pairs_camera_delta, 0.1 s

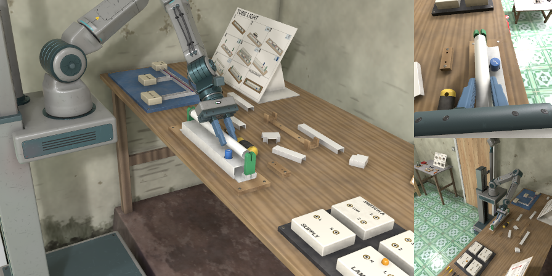R 60 5 1358, 33 90 -27, -88 20 -43, 25. Base. Camera 1528, 1 -90 -44

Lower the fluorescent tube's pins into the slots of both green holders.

position x=+0 y=+0 z=+0 rotation rx=+0.1 ry=-0.1 rz=+0.0 grip=+15 | base forward=+0 left=+0 turn_left=+0.0
